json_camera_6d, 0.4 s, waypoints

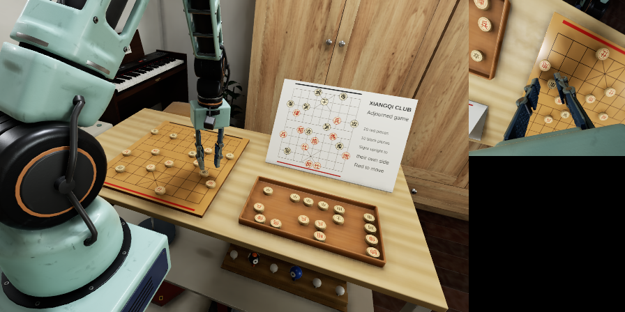R -74 14 773, -7 83 55, -94 13 -30, 35. Base. Camera 1306, 6 -83 -55
{"arm": {"position": [-0.074, 0.014, 0.773], "rotation": [0.324, 0.543, -0.775, -0.944, 0.129, -0.304], "gripper": 0.035}, "base": [0.000, 0.000, 0.000]}

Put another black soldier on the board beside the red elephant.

{"arm": {"position": [0.079, 0.052, 0.761], "rotation": [0.514, 0.504, -0.694, -0.856, 0.245, -0.455], "gripper": 0.035}, "base": [0.000, 0.000, 0.000]}
